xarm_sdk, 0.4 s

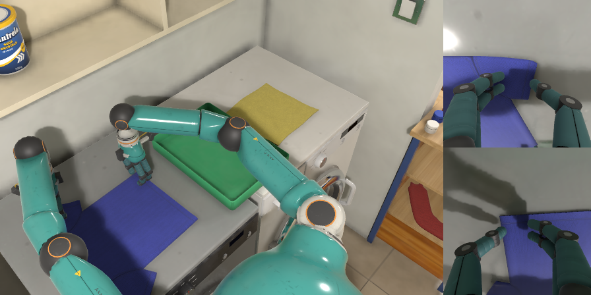R 641 -98 29, -1 1 -100, -100 -2 1, 35, tips 0 -27 145, 12 25 146, -12 25 146. L 702 133 36, 1 0 -100, 90 -43 1, 42, tips 0 30 145, 12 -29 147, -12 -29 147. Base. Camera -121 309 1003, 48 -49 -72, -72 -69 -1
right.set_servo_cartesian([640.5, -97.8, 29.2, 179.5, 0.5, -88.8])
right.set_gripper_position(235)
right.move_thumb(0.0, -26.7, 145.3)
right.move_index(11.5, 25.3, 146.3)
right.move_middle(-11.5, 25.3, 146.3)
left.set_servo_cartesian([701.5, 133.0, 35.8, 179.6, 0.0, 64.8])
left.set_gripper_position(282)
left.move_thumb(0.0, 29.9, 145.2)
left.move_index(11.5, -29.0, 146.7)
left.move_middle(-11.5, -29.0, 146.7)
base.move(0.0, 0.0, 0.0)

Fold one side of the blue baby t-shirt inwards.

right.set_servo_cartesian([641.3, -98.2, 21.6, 179.5, 0.5, -88.8])
right.set_gripper_position(238)
right.move_thumb(0.0, -27.0, 145.3)
right.move_index(11.5, 25.7, 146.4)
right.move_middle(-11.5, 25.7, 146.4)
left.set_servo_cartesian([701.8, 133.3, 29.0, 179.6, 0.0, 64.3])
left.set_gripper_position(284)
left.move_thumb(0.0, 30.2, 145.3)
left.move_index(11.5, -29.4, 146.7)
left.move_middle(-11.5, -29.4, 146.7)
base.move(-0.1, -0.1, 0.0)
